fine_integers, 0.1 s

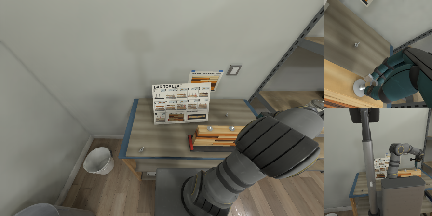R 339 -344 240, -4 -3 -100, 94 -35 -2, 10, tips 13 27 105, 17 51 105, 4 49 106. Base. Head 0 47. Camera 19 158 713, 68 0 -73, 0 -100 0
33889,-34385,24015,25766,17833,-791,1015,1314,2747,10475,1741,5099,10482,351,4946,10567,0,0,0,1,8190

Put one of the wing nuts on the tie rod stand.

33924,-34277,23501,25765,17833,-832,0,1272,3367,10313,1721,4835,10400,360,4663,10456,5,21,0,-1,8190
